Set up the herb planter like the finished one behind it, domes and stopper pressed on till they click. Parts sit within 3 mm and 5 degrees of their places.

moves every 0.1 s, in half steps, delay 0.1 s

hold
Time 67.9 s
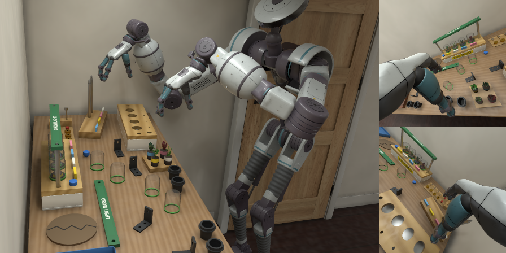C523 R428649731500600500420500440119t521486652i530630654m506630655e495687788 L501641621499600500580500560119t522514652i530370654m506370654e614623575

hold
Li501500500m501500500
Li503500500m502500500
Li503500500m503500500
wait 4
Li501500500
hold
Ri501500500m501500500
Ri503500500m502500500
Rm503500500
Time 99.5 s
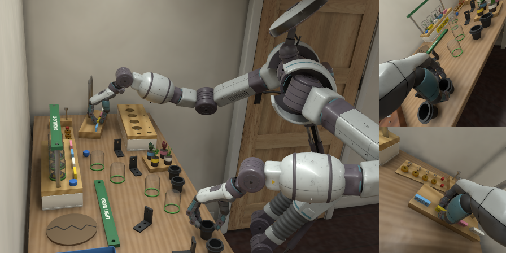C523 R409704721500600500400500492004t522546653i533572655m509570655e541678753 L536703527499600500597501474042t522474653i534411654m509412654e671629500

R500496500
R500480500
R500462500
R500446500
R502436500
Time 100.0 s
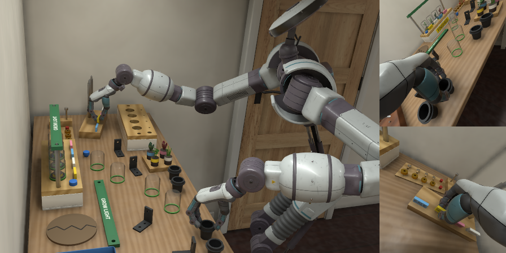C523 R409698721500600500400500492004t522546653i533572654m509570655e540676754 L536703527499600500597501474042t522474653i534411654m509412654e671629500

R509418497
R522412492500498500500e491472519
R554430479500494500500
R587460468500492498500
R604490463500490498500
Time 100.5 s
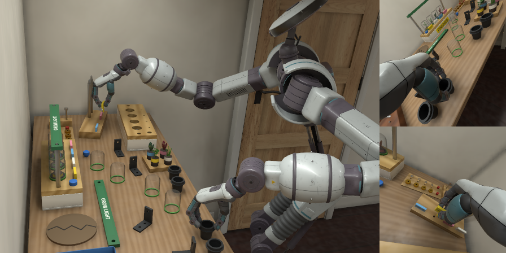C523 R420680717499600500401499489004t522546653i533572654m509570655e541674759 L536703527499600500597501474042t522474653i534411654m509412654e671629500

R606498461500488498500
R606504461498488498500
R606504459498490498500
R606504461501490496500
R608504462501490496500
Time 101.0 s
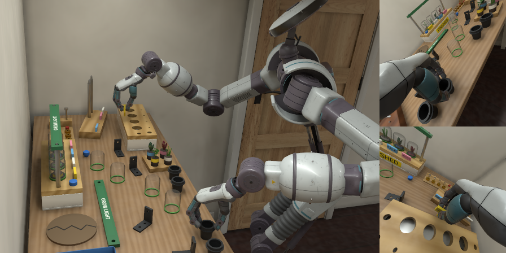C523 R448680707499600500402499480004t522546653i533572654m509570655e555686766 L536703527499600500597501474042t522474653i534411654m509412654e671629500

R606502461498490498500
R604504463498490498500
R585508468501490496500
R563516476501492496500
R535520486
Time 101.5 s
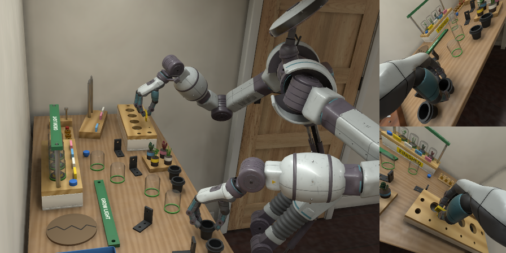C523 R471681699499600501404499472004t522546653i533572654m509570655e565693769 L536703527499600500597501474042t522474653i534411654m509412654e671629500

R513520494
R502512498
hold
hold
hold
R500504500500498502500
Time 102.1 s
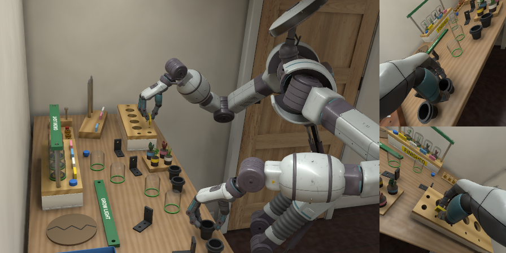C523 R473683698500600500404500472004t522546653i533572654m509570655e567694769 L536703527499600500597501474042t522474653i534411654m509412654e671629500

R500506500499496504500
R502508500497496504500
R502506500497494504500
R502508500499494506500
R504510501499496506500
